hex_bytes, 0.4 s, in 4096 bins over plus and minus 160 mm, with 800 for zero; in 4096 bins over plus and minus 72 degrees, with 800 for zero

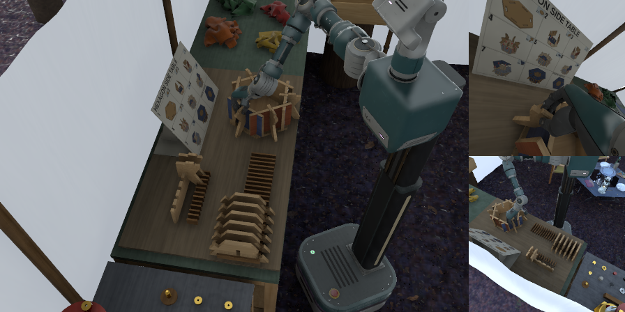R -21 1248 1242, -1 100 3, -77 -3 63, 7, tips 15 36 124, 24 57 125, 6 58 125, -10 43 56, -22 42 51. Base. Camera 2191, -3 78 63, 100 4 0

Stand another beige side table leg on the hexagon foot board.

7FD8047F3800800800E2E7E172384D81488F82C809882834800800800800800800800800800
